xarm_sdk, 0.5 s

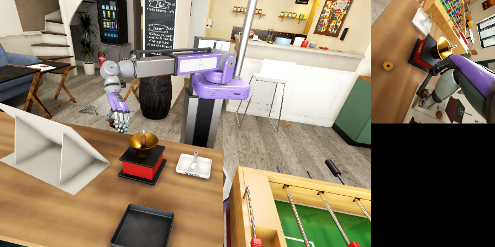R 445 -562 164, 13 -31 -94, 68 72 -15, 88, tips 15 -6 123, 21 99 121, 3 96 123, -12 93 119, -28 93 103. Base. Camera 1230 -431 612, -85 19 -48, 16 98 10
arm.set_servo_cartesian([445.5, -561.7, 164.0, -171.1, 17.8, 139.3])
arm.set_gripper_position(806)
arm.move_thumb(15.3, -6.0, 122.6)
arm.move_index(21.5, 98.7, 120.6)
arm.move_middle(3.4, 95.8, 123.0)
arm.move_ring(-12.4, 93.3, 119.4)
arm.move_little(-28.2, 93.0, 102.8)
base.move(0.0, 0.0, 0.0)

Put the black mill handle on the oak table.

arm.set_servo_cartesian([399.5, -600.7, 57.9, -169.7, 17.6, 126.5])
arm.set_gripper_position(670)
arm.move_thumb(15.2, 9.6, 124.4)
arm.move_index(19.5, 92.7, 122.6)
arm.move_middle(5.4, 86.8, 123.0)
arm.move_ring(-12.4, 93.5, 119.4)
arm.move_little(-28.2, 93.0, 102.9)
